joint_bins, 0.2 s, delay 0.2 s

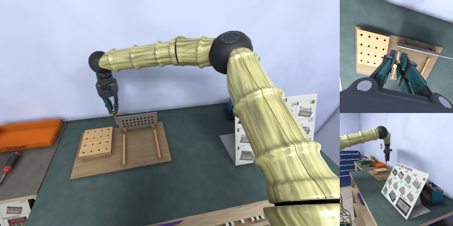R joints 107 3 71 78 -69 -76 66, 771 212 196, 0 1 -100, 5 -100 -1, 13. Torso joints 686. Base. Head -5 41. Camera 134 -8 693, 75 -7 -65, -9 -100 0

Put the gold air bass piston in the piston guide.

129 144 126 135 128 128 122 23 129 128 128 128 128 128
